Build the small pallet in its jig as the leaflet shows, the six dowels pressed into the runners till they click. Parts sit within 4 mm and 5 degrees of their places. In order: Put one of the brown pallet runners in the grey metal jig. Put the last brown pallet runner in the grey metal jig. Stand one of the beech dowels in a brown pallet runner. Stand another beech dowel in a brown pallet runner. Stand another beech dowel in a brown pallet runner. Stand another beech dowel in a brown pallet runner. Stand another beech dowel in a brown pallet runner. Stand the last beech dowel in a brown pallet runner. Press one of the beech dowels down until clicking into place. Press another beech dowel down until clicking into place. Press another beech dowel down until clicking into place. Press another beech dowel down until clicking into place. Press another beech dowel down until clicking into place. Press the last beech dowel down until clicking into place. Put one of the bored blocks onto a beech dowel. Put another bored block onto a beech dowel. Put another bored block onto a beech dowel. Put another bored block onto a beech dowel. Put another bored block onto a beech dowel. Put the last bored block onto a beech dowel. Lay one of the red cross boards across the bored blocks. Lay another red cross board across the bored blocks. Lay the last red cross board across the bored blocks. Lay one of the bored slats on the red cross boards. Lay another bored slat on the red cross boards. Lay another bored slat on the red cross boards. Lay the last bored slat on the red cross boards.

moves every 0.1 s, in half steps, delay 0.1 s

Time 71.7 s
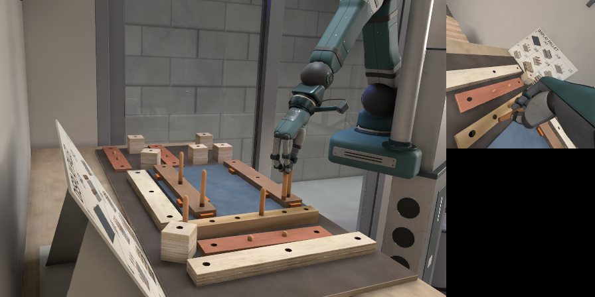C514 R542564484500600499429499430003t515536624i524552626m506555625e606453553

R483484602500520500500t500509497i499496498m500495498
R482494605500522500500t500510497
R482502608502524499500
R480508609502526499500
R478510610500526500500
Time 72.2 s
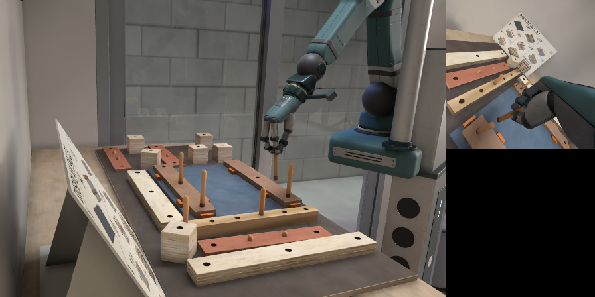C514 R538561509500600500417500444002t515536624i524552625m506556625e614449565

R481512610501526502500
R481512610503528501500
R480512609502528499500
R482514600502526499500
R487526578503520501500
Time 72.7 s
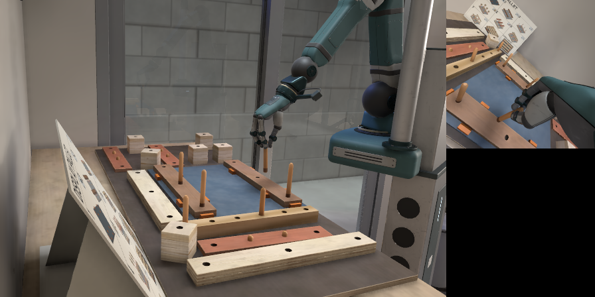C514 R534564535500600499406500466002t515536624i524552625m506556625e617448571

R490532553501512502500
R493526528
R497510514502502499500
Rt500509498m500494497
hold
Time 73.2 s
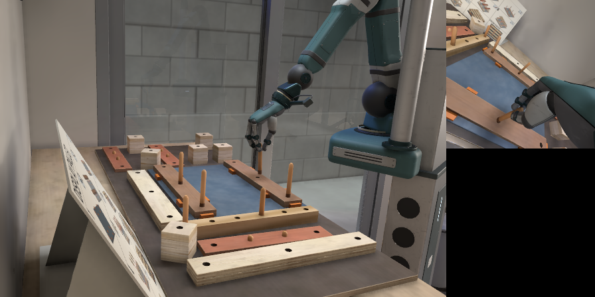C514 R532569546500600500403500475002t515536624i524552625m506556625e614448571

R498500501
hold
hold
R500502500501498502500
hold
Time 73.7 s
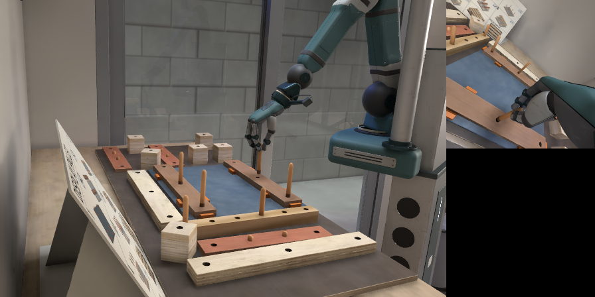C514 R532569547500600500403500475002t515536624i524552625m507556625e614448571

R502504499502496503500
hold
R501502497501496502500
R499502498501496502500
R499502498501496502500
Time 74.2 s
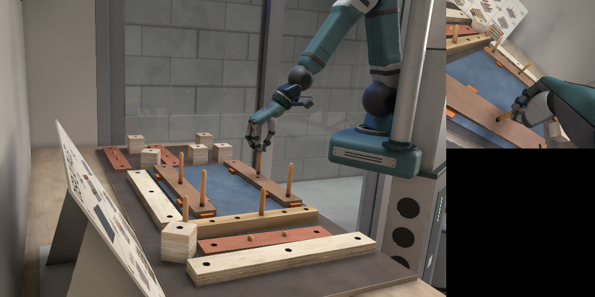C514 R532570547498600502404499473002t515536624i524552625m507556625e613449571

R500504500501496502500
R500504500501496502500
R500502500501496502500
R502502499501496502500
R502502499501496502500
